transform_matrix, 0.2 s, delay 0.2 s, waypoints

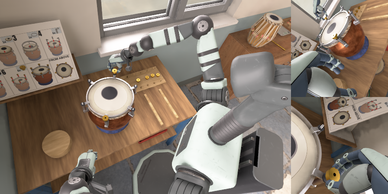R 578 -219 294, 2 4 -100, 99 13 2, 20, tips 13 23 104, 20 56 105, 5 54 104, -9 36 47. L 397 242 322, -3 -1 -100, -51 86 0, 43, tips 13 -12 105, 20 -67 105, 5 -67 105, -8 -34 55. Base. Camera 246 316 1012, 13 -54 -83, -90 -42 13
right matrix: -0.135 0.991 0.017 0.578 0.990 0.134 0.042 -0.219 0.039 0.023 -0.999 0.294; gripper: 0.020; thumb: 0.013 0.023 0.104; index: 0.020 0.056 0.105; middle: 0.005 0.054 0.104; ring: -0.009 0.036 0.047
left matrix: -0.862 -0.506 -0.027 0.397 -0.506 0.862 -0.014 0.242 0.030 0.002 -1.000 0.322; gripper: 0.043; thumb: 0.013 -0.012 0.105; index: 0.020 -0.067 0.105; middle: 0.005 -0.067 0.105; ring: -0.008 -0.034 0.055
base: 0.000 0.000 0.000

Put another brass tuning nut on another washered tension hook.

right matrix: -0.134 0.991 0.020 0.578 0.990 0.134 0.035 -0.219 0.032 0.024 -0.999 0.294; gripper: 0.030; thumb: 0.013 0.017 0.104; index: 0.020 0.060 0.105; middle: 0.005 0.059 0.105
left matrix: -0.866 -0.500 -0.022 0.397 -0.499 0.866 -0.013 0.242 0.025 0.000 -1.000 0.322; index: 0.020 -0.068 0.105; middle: 0.005 -0.068 0.105; ring: -0.008 -0.033 0.055
